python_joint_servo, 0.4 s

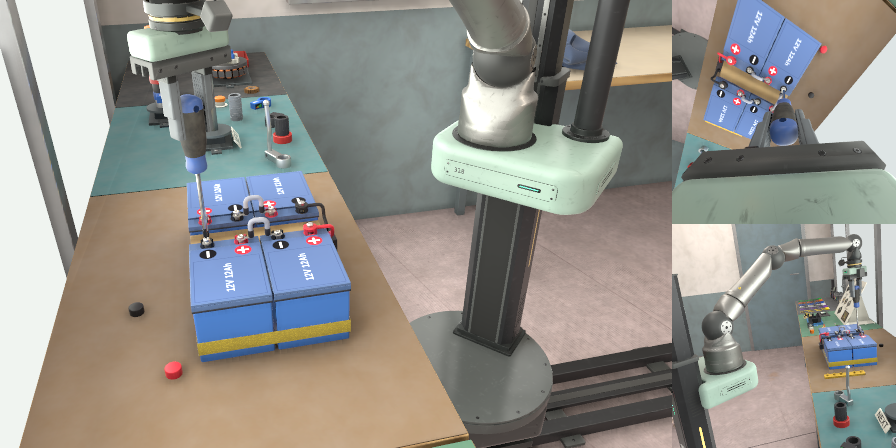R joints -8 51 -53 56 -141 -88 -117, 665 -168 1052, 0 0 -100, 99 -12 0, 31. Torso joints 483. Camera 1133 392 1312, -70 -51 -50, -58 81 -1
arm.servo_j([-0.137, 0.889, -0.930, 0.972, -2.468, -1.538, -2.039])
arm.gripper.move(0.031)
torso.move(0.483)

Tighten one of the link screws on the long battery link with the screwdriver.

arm.servo_j([-0.127, 0.878, -0.882, 0.989, -2.509, -1.512, -2.304])
arm.gripper.move(0.001)
